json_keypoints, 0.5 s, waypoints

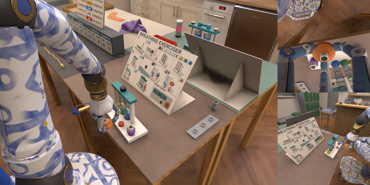R 299 197 99, 4 5 -100, 64 76 6, 48, tips 0 -31 146, 27 16 146, -28 17 146. Base. Camera 96 -310 658, 47 64 -61, 79 -61 -3
{"arm": {"points": [294.6, 191.7, 218.9, 277.7, 171.7, 97.0, 321.0, 223.3, 101.2], "thumb": [0.0, -31.0, 145.9], "index": [27.4, 15.8, 146.1], "middle": [-28.1, 16.6, 146.2]}, "base": [0.0, 0.0, 0.000]}

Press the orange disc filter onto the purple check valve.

{"arm": {"points": [373.5, 141.2, 234.5, 360.5, 125.6, 113.3, 394.6, 166.2, 116.1], "thumb": [0.0, -16.9, 140.7], "index": [8.6, 5.1, 138.2], "middle": [-8.9, 5.7, 138.3]}, "base": [0.1, 0.0, 0.000]}
